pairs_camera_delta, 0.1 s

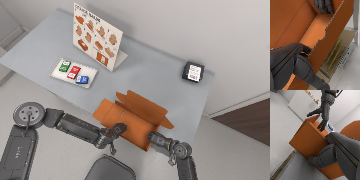R 95 295 778, -25 25 93, -87 -49 -10, 4, tips 13 30 103, 18 47 105, 3 47 104, -10 49 101, -24 52 92. L -94 264 786, -15 48 86, -75 51 -42, 81, tips 13 10 103, 18 -89 104, 4 -92 105, -11 -90 102, -24 -88 86. Base. Camera 851, 2 -39 -92

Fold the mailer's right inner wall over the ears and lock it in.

R: position x=+1 y=+3 z=+2 rotation rx=-3.3 ry=+3.6 rz=-1.1 grip=-4 thumb thumb_x=+6 thumb_y=+39 thumb_z=-25 index index_x=-2 index_y=-22 index_z=-12 middle middle_x=+0 middle_y=-8 middle_z=-4 ring ring_x=+0 ring_y=-4 ring_z=-1 little little_x=+1 little_y=-3 little_z=-1 | L: position x=-1 y=+5 z=+3 rotation rx=-1.7 ry=-1.8 rz=+0.3 grip=-8 thumb thumb_x=+0 thumb_y=+0 thumb_z=+0 index index_x=+0 index_y=+0 index_z=+0 middle middle_x=-2 middle_y=+12 middle_z=+3 little little_x=+0 little_y=+0 little_z=+0 | base forward=+0 left=+0 turn_left=+0.0
